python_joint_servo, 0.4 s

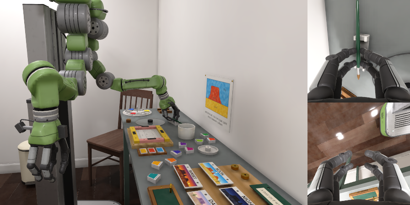R joints 85 -18 66 57 131 133 -34, 116 -596 96, 0 0 -100, 18 98 0, 30, tips 18 -23 147, 18 22 146, -18 23 147, -18 -23 147. L joints -6 -22 49 70 14 -88 54, 529 195 27, 39 15 -91, -85 -32 -42, 5, tips 19 8 146, 18 -12 146, -18 -11 147, -18 10 146. Torso joints 762. Base. Camera 381 -1184 413, 2 98 -20, 100 -2 1
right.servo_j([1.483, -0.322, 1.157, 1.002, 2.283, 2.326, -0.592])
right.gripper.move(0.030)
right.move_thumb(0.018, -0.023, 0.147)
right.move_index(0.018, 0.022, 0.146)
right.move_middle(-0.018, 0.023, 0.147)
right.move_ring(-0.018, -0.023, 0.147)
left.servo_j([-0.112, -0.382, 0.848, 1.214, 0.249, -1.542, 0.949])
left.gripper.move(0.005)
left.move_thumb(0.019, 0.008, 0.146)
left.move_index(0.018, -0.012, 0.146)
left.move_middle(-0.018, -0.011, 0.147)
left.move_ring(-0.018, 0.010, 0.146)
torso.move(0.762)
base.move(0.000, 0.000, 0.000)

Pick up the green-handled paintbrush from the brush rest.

right.gripper.move(0.029)
right.move_middle(-0.018, 0.022, 0.146)
right.move_ring(-0.018, -0.023, 0.146)
left.servo_j([-0.106, -0.423, 0.975, 1.265, 0.396, -1.714, 0.974])
left.gripper.move(0.000)
left.move_thumb(0.019, -0.017, 0.130)
left.move_index(0.018, 0.025, 0.122)
left.move_middle(-0.018, 0.026, 0.122)
left.move_ring(-0.018, -0.027, 0.121)
